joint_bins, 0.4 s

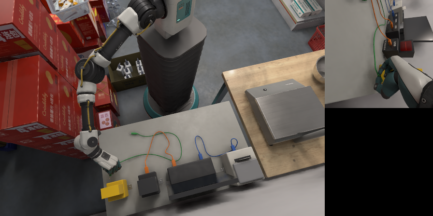R joints -6 70 57 123 -40 -117, 372 -706 879, 42 -43 -80, 71 70 0, 1, tips 17 35 106, 18 57 108, 6 44 66, -10 40 59, -21 40 53. Torso joints 408. Base. Camera 578 -508 1844, -31 21 -93, 62 79 -3

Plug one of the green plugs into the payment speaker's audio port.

110 141 139 149 137 127 0 128 128 128 128 128 128 128 128 128 128 130 128 128 129 128 128 128 128 128
